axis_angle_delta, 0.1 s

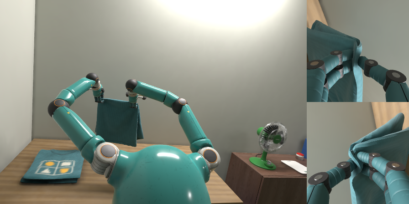R 612 55 396, 74 -25 -62, -59 19 -78, 0, tips 0 -9 145, 12 7 146, -12 8 146. L 688 275 398, 74 -26 -62, 59 -20 78, 3, tips 0 7 145, 12 -14 146, -12 -13 146. Base. Camera -675 254 669, 95 -24 -18, -22 -97 14

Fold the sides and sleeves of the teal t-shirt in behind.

right position: -0.1 0.2 0.0; rotation: -0.80 -0.36 -0.48 0.2; thumb: 0.0 2.2 -1.2; index: 0.0 -1.6 -0.8; middle: 0.0 -1.5 -0.7
left position: -0.1 0.2 0.0; rotation: -0.58 -0.65 -0.50 0.2; gripper: 0.0; thumb: 0.0 -2.1 -1.2; index: 0.0 1.6 -0.7; middle: 0.0 1.7 -0.7
base: 0.0 -0.4 -0.7
